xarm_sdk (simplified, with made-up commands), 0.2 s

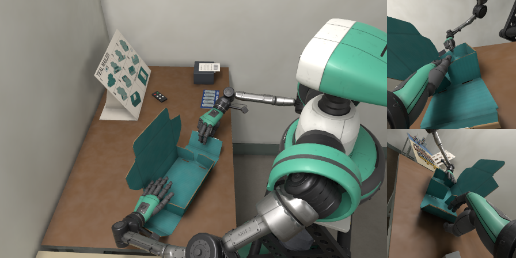R 427 -180 47, 12 43 -89, 25 86 45, 37, tips 15 21 125, 23 73 126, 6 73 125, -10 40 66, -21 39 59. L 466 173 11, -14 -50 -85, -5 86 -50, 28, tips 55 -104 74, 26 -141 101, 4 -153 102, -18 -145 98, -39 -125 83. Base. Camera 107 677 1028, 29 -65 -71, -92 -39 -2
right.set_servo_cartesian([426.6, -179.6, 47.4, 153.3, -0.4, 164.0])
right.set_gripper_position(324)
right.move_thumb(15.1, 21.2, 124.5)
right.move_index(23.5, 72.9, 126.0)
right.move_middle(6.5, 72.7, 125.4)
right.move_ring(-10.3, 40.4, 65.9)
right.move_little(-20.9, 38.8, 59.3)
left.set_servo_cartesian([465.7, 173.0, 10.8, -149.5, -8.6, 178.5])
left.set_gripper_position(249)
left.move_thumb(55.4, -103.8, 74.0)
left.move_index(26.5, -140.6, 100.6)
left.move_middle(4.2, -153.1, 102.0)
left.move_ring(-18.2, -144.7, 97.9)
left.move_little(-39.3, -124.8, 83.2)
base.move(0.0, 0.0, 0.0)

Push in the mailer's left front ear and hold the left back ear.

right.set_servo_cartesian([427.7, -179.3, 46.7, 153.3, -0.5, 164.0])
right.set_gripper_position(265)
right.move_thumb(15.1, 25.7, 124.5)
right.move_index(23.5, 67.4, 126.0)
right.move_middle(6.5, 68.7, 125.5)
right.move_ring(-10.2, 40.4, 65.6)
right.move_little(-21.3, 38.8, 59.3)
left.set_servo_cartesian([463.1, 173.9, 1.8, -150.3, -10.8, 178.7])
left.move_thumb(54.9, -103.8, 74.5)
left.move_index(26.4, -143.7, 96.5)
left.move_middle(4.1, -152.9, 102.2)
left.move_ring(-18.0, -144.3, 98.0)
left.move_little(-41.0, -119.3, 89.1)
base.move(0.0, 0.2, 0.0)
